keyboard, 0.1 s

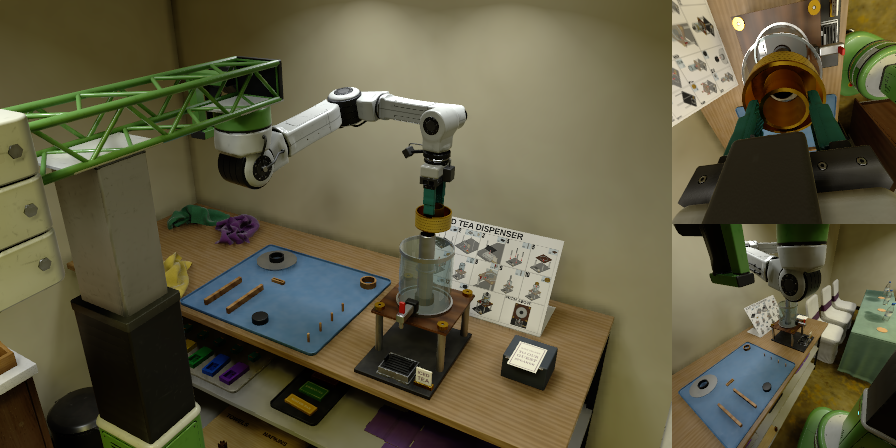R 248 611 1420, 0 100 0, -51 0 -86, 53. Base. Camera 1073, -1 42 91, 100 2 0

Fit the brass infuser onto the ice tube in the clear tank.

> a2 f7 w3 x10
